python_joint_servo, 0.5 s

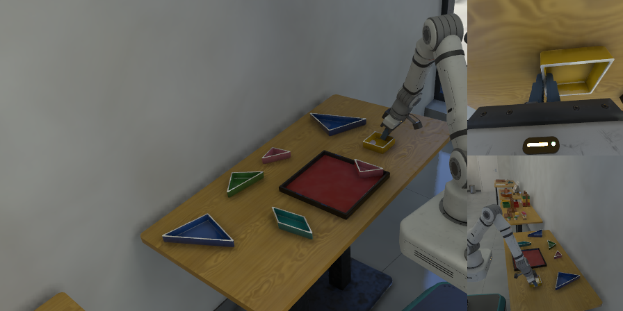R joints 30 35 117 63 17 -98, 556 -222 25, 42 7 -91, -15 99 0, 5. Torso joints 412. Base. Camera -555 1165 1127, 72 -44 -54, -59 -80 -14
arm.servo_j([0.531, 0.614, 2.041, 1.100, 0.304, -1.714])
arm.gripper.move(0.005)
torso.move(0.412)
base.move(0.000, 0.000, 0.000)

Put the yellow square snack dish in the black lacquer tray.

arm.servo_j([0.486, 0.475, 2.062, 0.832, 0.403, -1.486])
arm.gripper.move(0.000)
